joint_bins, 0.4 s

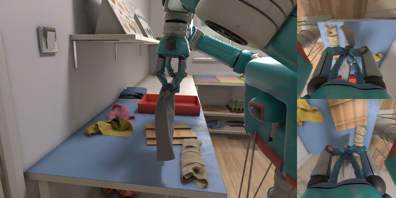R joints 111 48 -62 103 110 -102 -49, 408 -97 273, 10 0 -100, -67 74 -6, 3, tips 0 -9 120, 9 0 119, 0 8 120, -3 0 117. L joints 115 50 -70 101 -67 98 120, 420 104 272, 8 0 -100, 74 67 6, 6, tips 0 9 119, 9 0 119, 0 -10 120, -8 0 119. Torso joints 297. Base. Camera 405 646 371, 12 -96 -24, -99 -13 0

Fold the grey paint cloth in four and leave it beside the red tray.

127 125 126 135 123 133 136 0 128 128 128 128 128 128 128 128 128 128 128 128 116 133 123 153 113 112 141 0 128 128 128 128 128 128 128 128 128 128 128 128 128 128 128 128
